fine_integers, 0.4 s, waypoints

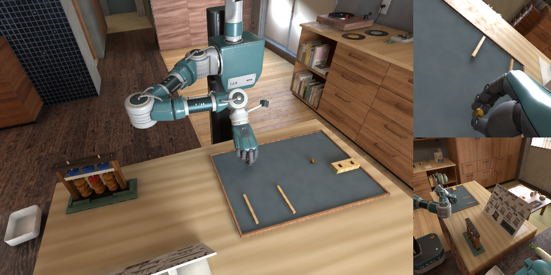R 444 -104 836, 1 1 -100, 100 -8 0, 7, tips 15 35 125, 25 56 126, 7 58 125, -10 40 61, -21 39 55. Base. Camera 977 -401 1444, -74 20 -64, 31 95 -6
44355,-10359,83597,-23014,-21278,-215,748,1478,3457,12462,2467,5638,12593,661,5771,12528,-967,3989,6063,-2117,3934,5479,0,0,0

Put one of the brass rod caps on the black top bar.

43638,-16806,89492,-23025,-21275,-200,0,1682,4458,12161,2318,5133,12434,625,5437,12419,-960,4087,5733,-2060,4044,5261,0,-2,-1
